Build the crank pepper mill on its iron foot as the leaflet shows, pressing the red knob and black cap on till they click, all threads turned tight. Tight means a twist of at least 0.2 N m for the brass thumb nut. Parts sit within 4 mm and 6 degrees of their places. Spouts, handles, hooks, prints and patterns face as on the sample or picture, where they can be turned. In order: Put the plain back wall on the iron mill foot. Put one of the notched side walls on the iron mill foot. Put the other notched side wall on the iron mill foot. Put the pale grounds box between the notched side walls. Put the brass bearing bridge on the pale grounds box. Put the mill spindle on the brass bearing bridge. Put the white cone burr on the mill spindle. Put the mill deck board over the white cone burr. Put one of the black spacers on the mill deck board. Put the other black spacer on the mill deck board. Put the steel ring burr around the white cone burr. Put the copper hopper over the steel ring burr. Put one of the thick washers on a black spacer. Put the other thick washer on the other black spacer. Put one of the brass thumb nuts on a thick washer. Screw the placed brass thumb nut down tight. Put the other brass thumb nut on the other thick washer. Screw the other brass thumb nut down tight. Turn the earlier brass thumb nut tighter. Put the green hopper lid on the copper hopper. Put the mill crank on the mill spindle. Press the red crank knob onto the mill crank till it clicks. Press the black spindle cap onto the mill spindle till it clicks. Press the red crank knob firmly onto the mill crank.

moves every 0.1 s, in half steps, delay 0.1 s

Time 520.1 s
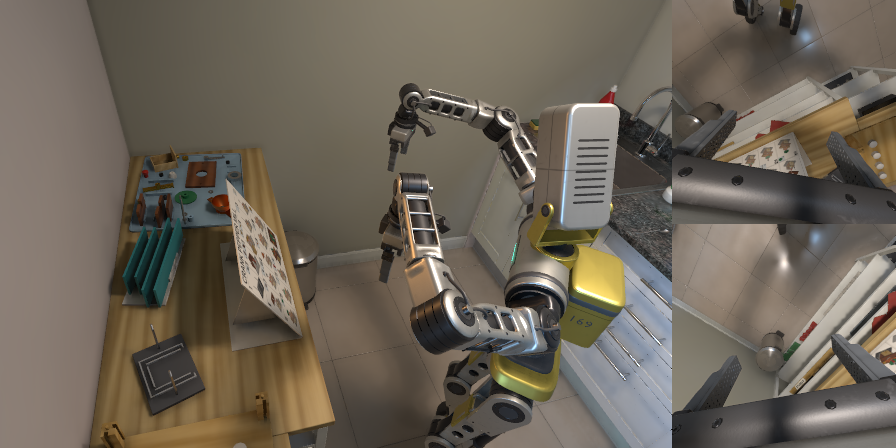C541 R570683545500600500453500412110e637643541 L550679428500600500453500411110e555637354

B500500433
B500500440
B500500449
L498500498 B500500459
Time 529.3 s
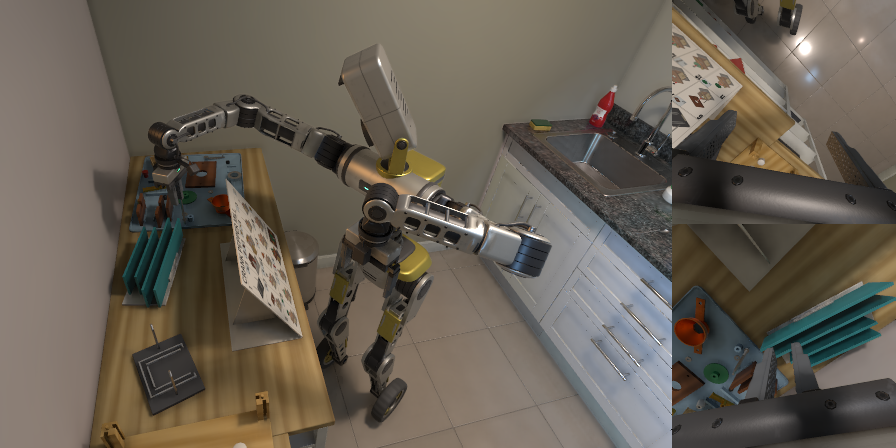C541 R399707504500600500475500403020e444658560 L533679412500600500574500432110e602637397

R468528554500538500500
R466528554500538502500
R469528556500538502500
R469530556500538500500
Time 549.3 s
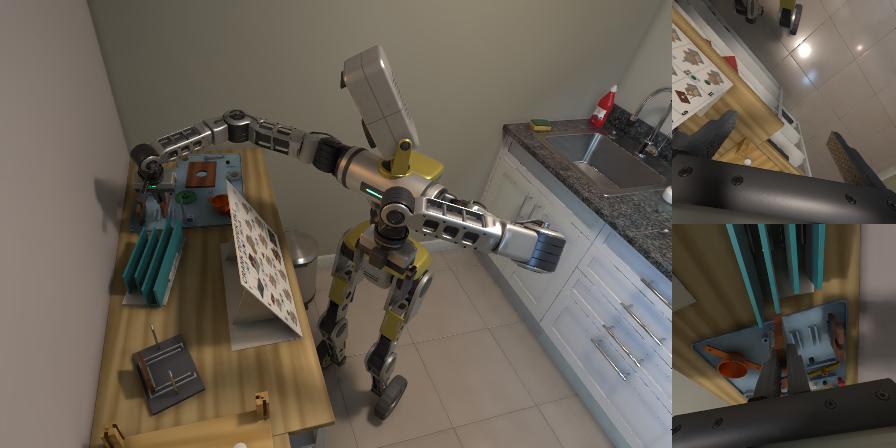C541 R383722518495595530401500487009e439666550 L540679410500600500579500438110e611638401

R542494446
R523498471
R508500490
hold
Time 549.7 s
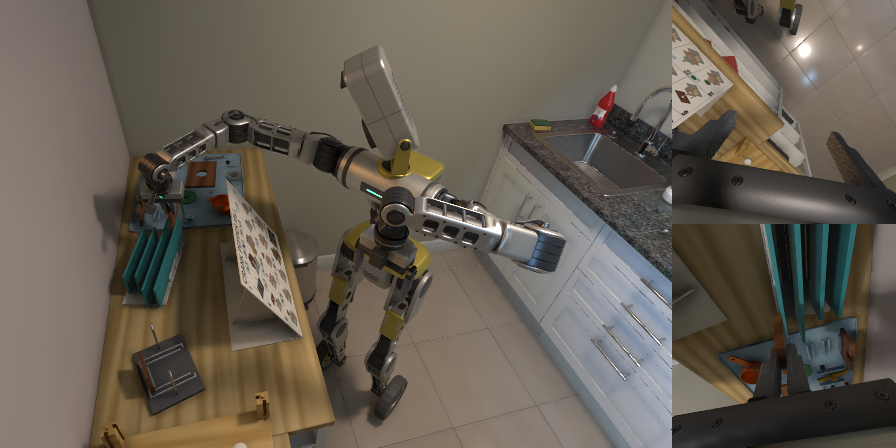C541 R392720507496595530401500487009e438665547 L540679410500600500579500438110e611637401

hold
B500500501
B500500508
B500500520
B500500535
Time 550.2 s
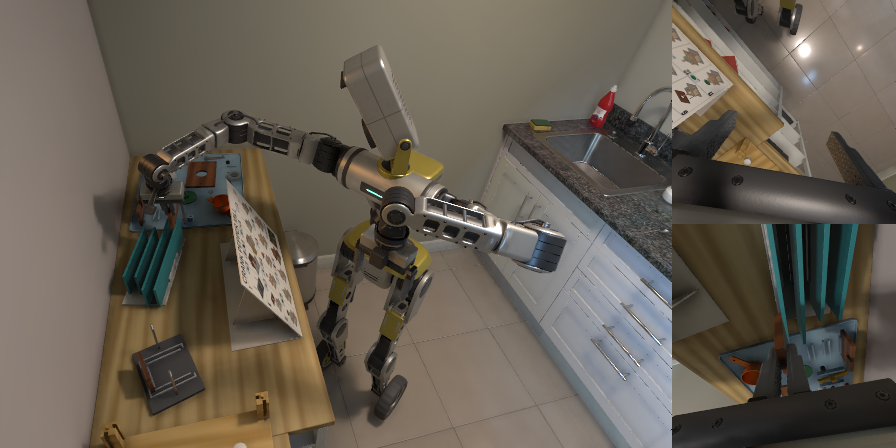C541 R392720505496595530401500486009e438665546 L541679410500600500579500439110e612637401

R502498496 L502500498 B500500549
B500500560
R500500496 L502500500 B500500568
R500500498 L502500500 B500500573
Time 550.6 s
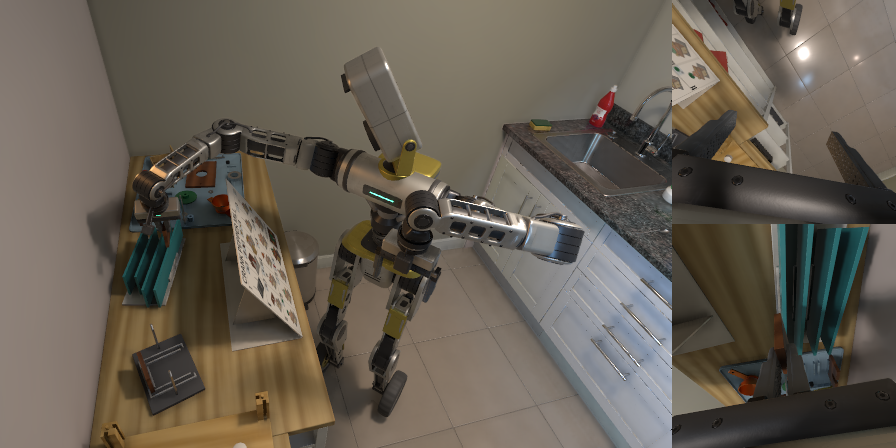C541 R394720482492595529404500473009e434665529 L555679408500600500587500450110e626638409

L502500500 B500500575
B500500573
B500500568
B500500560
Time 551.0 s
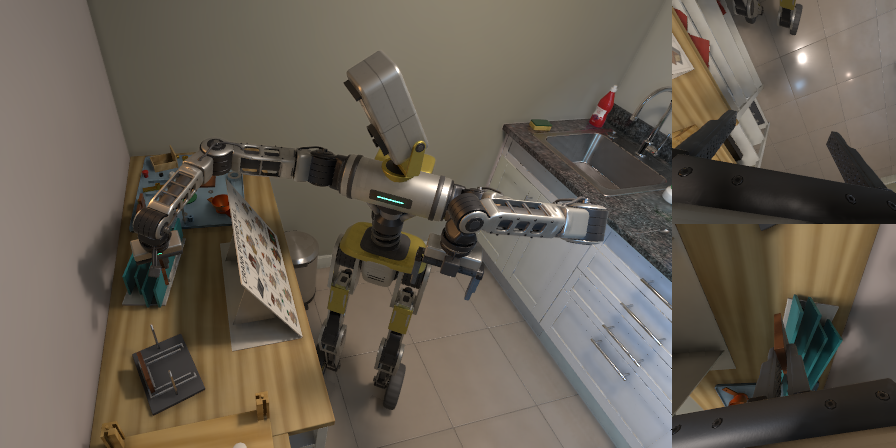C541 R404720446486595527412500453009e433665500 L577679408500600500596500470110e646638425

B500500549
R499500502 B500500536
L498500499 B500500522
R496500503
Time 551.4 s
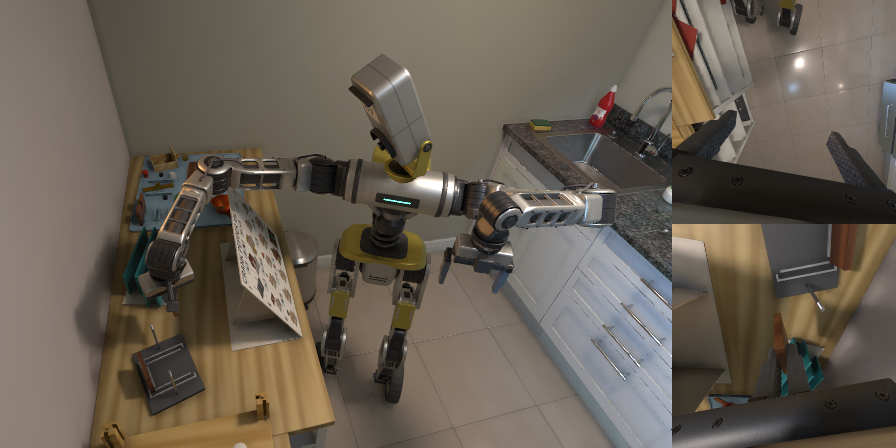C541 R415720423482595525420500440009e435665481 L592679412500600500599500485110e658638439

R496500503 L496500500
L497500501
hold
hold
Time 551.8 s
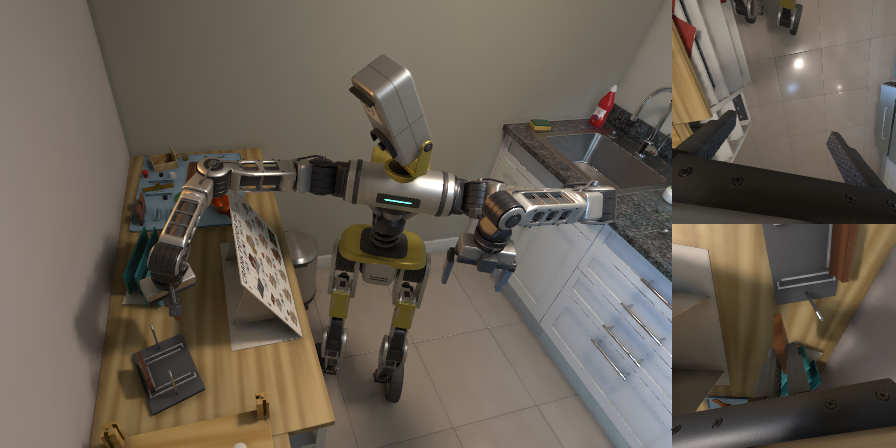C541 R416720421481595524421500439009e435665480 L593679412500600500599500486110e658638440

R503496490500488500500 L500500500
R505492482500474500500
R508490477500466500500
R508488472500464500500
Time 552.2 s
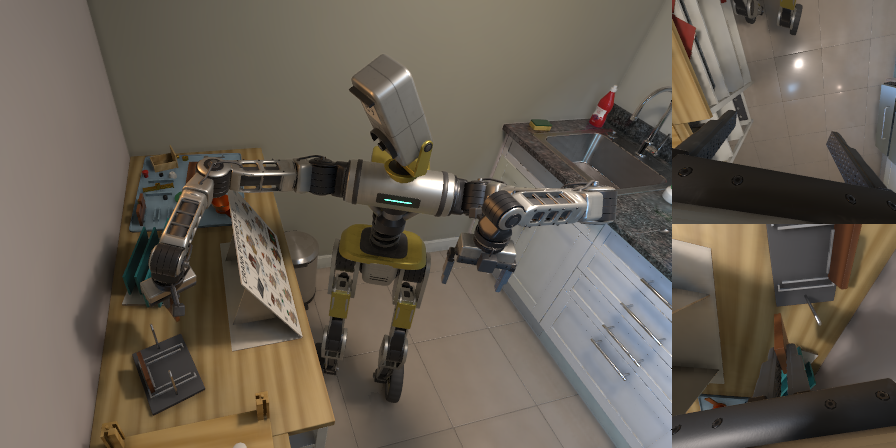C541 R416719419479595522427500432009e436664479 L593679412500600500599500486110e658638440

R509490471500462500500
R509490471500462500500
R508492472500462500500
R508494472500460500500
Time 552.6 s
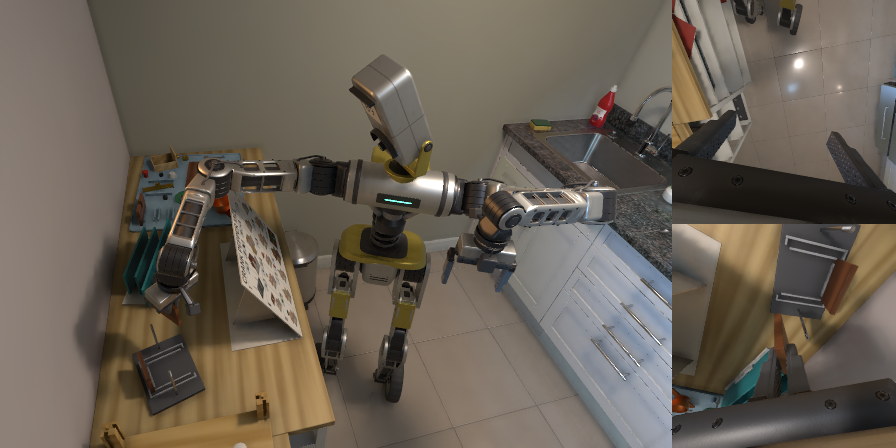C541 R418717414474595516448500414009e437664477 L593679412500600500599500487110e658638440

R510498472499460502500
R510500472499462502500
R510502472500462500500
R509506471500462500500
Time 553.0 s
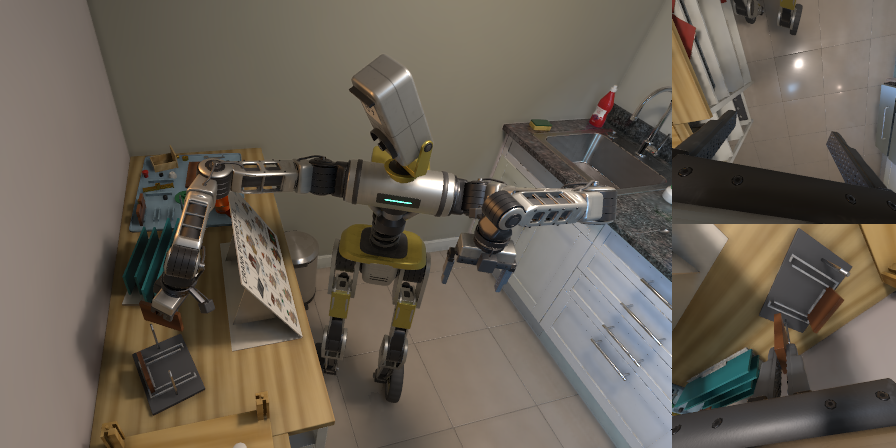C541 R420717408470595508475500403009e437663476 L593679412500600500599500486110e658638440

R508510472500462500500
R510512473500462500500
R510514472500462500500
R511514470500460500500e504498493
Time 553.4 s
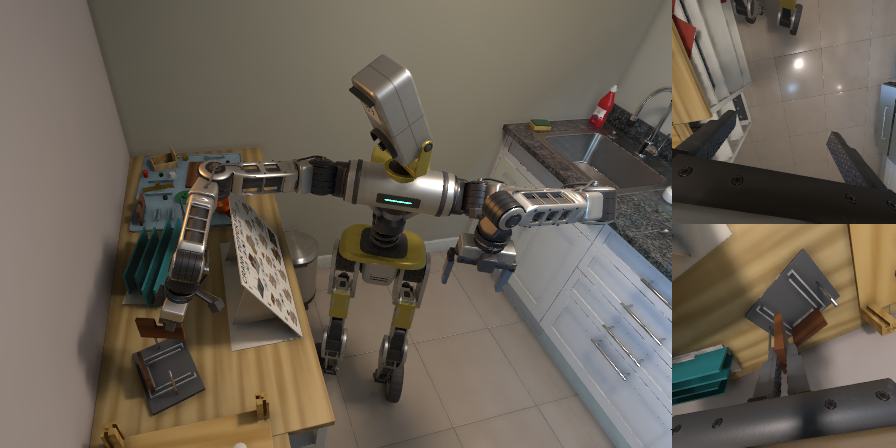C541 R422718402469595499503500400009e438664474 L593679412500600500599500486110e658638440

R510514472500460500500
R510512472500462500500
R512514473500462500500
R512518473500464500500
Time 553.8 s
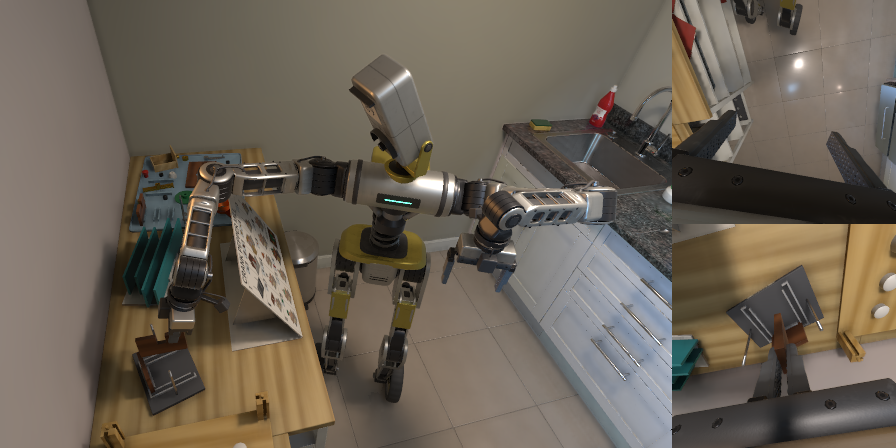C541 R424721395471595490532500405009e438664472 L593679412500600500599500487110e658638440

R509532478498468499500
R507548483498476499500
R503572490500486500500
R502584496
